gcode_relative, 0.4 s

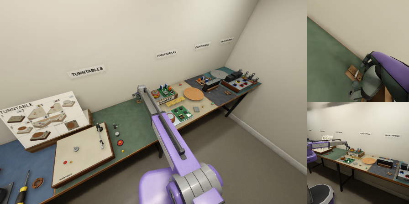R 858 176 42, -12 -4 -99, 94 31 -13, 22, tips 16 19 106, 16 76 105, 7 36 87, -8 32 78, -18 32 70. Base. Camera 36 158 836, 69 -12 -72, -17 -99 0

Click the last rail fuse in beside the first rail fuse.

G91 G1 X5.9 Y-2.5 Z-6.9 A0.0 B0.0 C0.0 S22.2
